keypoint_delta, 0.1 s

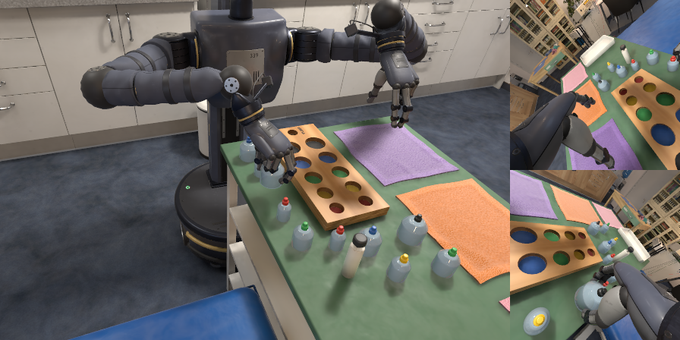R 70 517 637, 0 100 -1, 83 0 -56, 49, tips 15 13 124, 24 77 125, 6 77 125, -10 41 57, -22 41 52. L 338 410 762, 0 100 0, -30 0 95, 96, tips 15 12 123, 23 -106 124, 6 -106 125, -10 -40 66, -21 -39 60. Base. Camera 600, 3 63 78, 100 -5 0

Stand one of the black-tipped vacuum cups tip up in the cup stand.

R506476517511501492488501510t501515498i499492499m500493498r499501499l500501499 L500500500t500500500i499500500m500500500r500500500l500500500 B500500500
